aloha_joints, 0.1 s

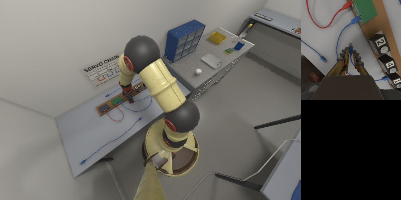R joints -8 9 40 103 0 28 -57, 491 62 897, 0 0 -100, 90 -43 0, 14. Torso joints 255. Base. Camera 29 157 1728, 40 -26 -88, -55 -84 0
[-0.131, 0.157, 0.701, 1.796, 0.005, 0.481, -0.996, 0.10, 0.255, 0.000, 0.000, 0.000]

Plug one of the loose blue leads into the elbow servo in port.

[-0.118, 0.140, 0.700, 1.811, 0.002, 0.484, -0.675, 0.00, 0.255, 0.000, 0.000, 0.000]
